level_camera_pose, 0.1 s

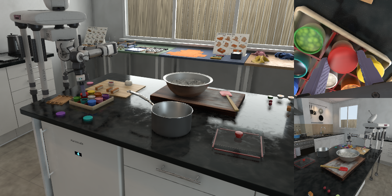R -387 507 1417, 9 100 2, -24 0 97, 47. Base. Camera 557, 0 36 93, 100 0 0
R403627604509600502476500597047 B500500500

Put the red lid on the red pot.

R404628604502600500476500597038
